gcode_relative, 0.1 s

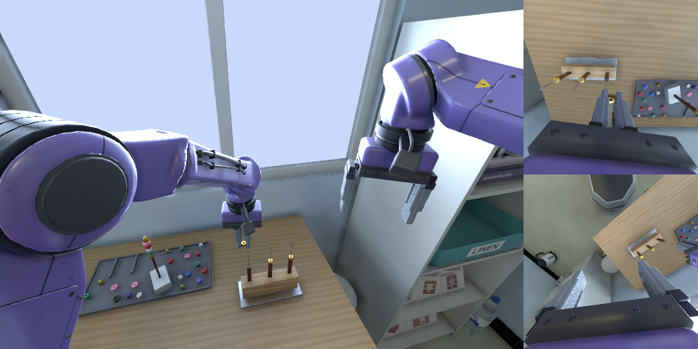R 478 -101 449, 0 0 -100, 0 100 0, 94. L 526 170 241, 0 0 -100, -30 96 0, 12. Base. Camera 138 21 698, 83 21 -51, 24 -97 0

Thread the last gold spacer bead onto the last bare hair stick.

T2 G91 G1 X0.6 Y-1.1 Z-0.2 A0.0 B0.0 C0.0 S0.5
